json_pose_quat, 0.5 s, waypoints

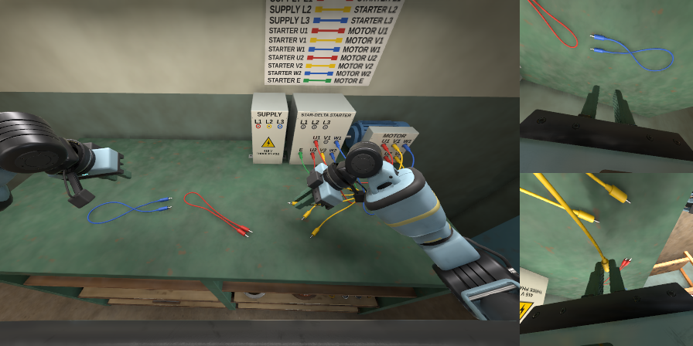R 473 -118 918, 2 54 -84, -100 7 2, 11. L 499 377 1008, 49 10 -87, -21 98 -1, 25. Base. Head 0 46. Camera 178 0 1348, 70 0 -72, 0 -100 0
{"right": {"position": [0.473, -0.118, 0.918], "rotation": [0.201, -0.651, 0.705, 0.200], "gripper": 0.011}, "left": {"position": [0.499, 0.377, 1.008], "rotation": [0.257, -0.101, 0.961, 0.023], "gripper": 0.025}, "base": [0.000, 0.000, 0.000], "head": [0.000, 0.801]}

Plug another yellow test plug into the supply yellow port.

{"right": {"position": [0.516, -0.012, 0.941], "rotation": [0.237, -0.590, 0.747, 0.196], "gripper": 0.000}, "left": {"rotation": [0.258, -0.101, 0.961, 0.022]}}
